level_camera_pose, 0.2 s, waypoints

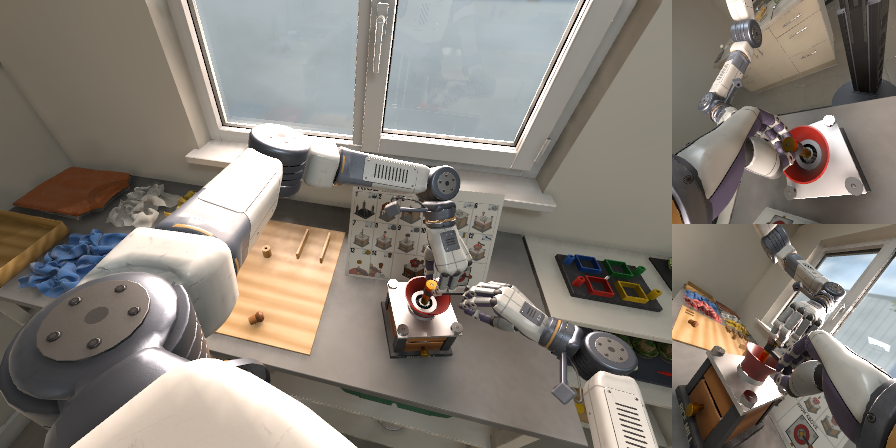R 291 572 330, -52 70 49, -52 -71 47, 2, tips 15 38 124, 21 55 126, 4 55 126, -12 56 122, -27 58 109. L 220 542 376, 1 100 1, -28 0 96, 11, tips 17 -34 123, 24 -67 125, 5 -53 121, -10 -41 57, -21 -41 52. Base. Camera 755, 0 69 72, 100 0 0
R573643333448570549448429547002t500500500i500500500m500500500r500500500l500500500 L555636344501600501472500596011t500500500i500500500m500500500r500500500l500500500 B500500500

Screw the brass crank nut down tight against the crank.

R573643332448570549449428547002 L555636343500600500490500599000t498485495i498513496m501495502r499499499l500499499
